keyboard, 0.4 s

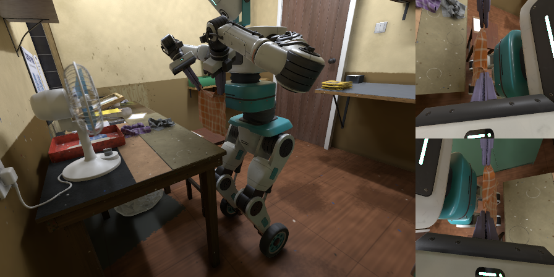R -49 135 1002, 53 82 -21, -82 42 -39, 3. L 48 133 845, 4 83 56, 70 -43 58, 2. Base. Camera 1134, -2 38 93, 100 6 0

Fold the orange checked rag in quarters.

R> f3 s1 L> f3
